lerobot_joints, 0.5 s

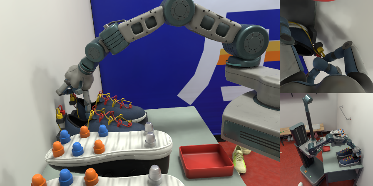R joints 20 -75 57 63 25 20 23, 698 401 144, 66 25 -71, 70 16 70, 83, tips 0 -126 136, 6 0 127, 0 -24 98, -7 0 127. Torso joints 570. Base. Camera -123 708 433, 72 -60 -34, -66 -75 -7
{"j1.pos": 19.6, "j2.pos": -74.7, "j3.pos": 56.6, "j4.pos": 62.9, "j5.pos": 24.8, "j6.pos": 19.7, "j7.pos": 22.8, "grip.pos": 52, "thumb_x.pos": 0.0, "thumb_y.pos": -125.9, "thumb_z.pos": 135.8, "index_x.pos": 6.4, "index_y.pos": 0.0, "index_z.pos": 126.7, "middle_x.pos": 0.0, "middle_y.pos": -23.7, "middle_z.pos": 98.0, "ring_x.pos": -6.7, "ring_y.pos": 0.0, "ring_z.pos": 127.1, "t1.pos": 569.9, "forward.pos": 0.0, "left.pos": 0.0, "turn_left.pos": 0.0}

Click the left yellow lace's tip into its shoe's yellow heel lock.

{"j1.pos": 19.3, "j2.pos": -74.9, "j3.pos": 54.9, "j4.pos": 63.4, "j5.pos": 25.4, "j6.pos": 21.2, "j7.pos": 22.1, "grip.pos": 52, "thumb_x.pos": 0.0, "thumb_y.pos": -125.7, "thumb_z.pos": 135.6, "index_x.pos": -1.0, "index_y.pos": 0.0, "index_z.pos": 122.8, "middle_x.pos": 0.0, "middle_y.pos": -23.8, "middle_z.pos": 97.8, "ring_x.pos": -0.3, "ring_y.pos": 0.0, "ring_z.pos": 122.6, "t1.pos": 569.7, "forward.pos": 0.0, "left.pos": 0.0, "turn_left.pos": 0.0}
